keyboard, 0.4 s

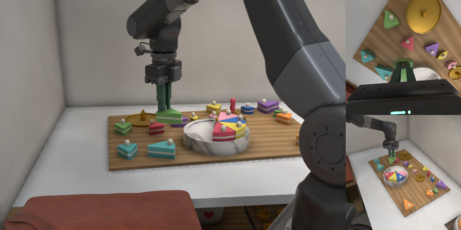R -25 350 1047, 0 100 0, 56 0 83, 13. Base. Camera 462, 0 34 94, 100 0 0

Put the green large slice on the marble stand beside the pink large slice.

> d89 r26 w30 e31 x13
